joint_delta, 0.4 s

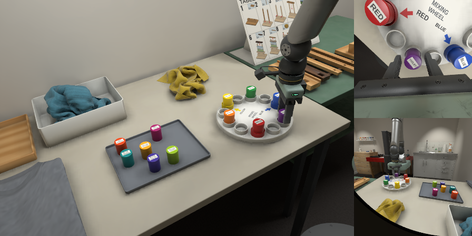R joints 65 23 -13 138 14 21 -60, 118 -327 820, 0 0 -100, -50 -86 0, 50. Torso joints 482. Base. Camera 715 156 1361, -34 -73 -60, -87 48 -9

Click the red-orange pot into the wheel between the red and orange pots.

R492484490500491517507500 B500500500
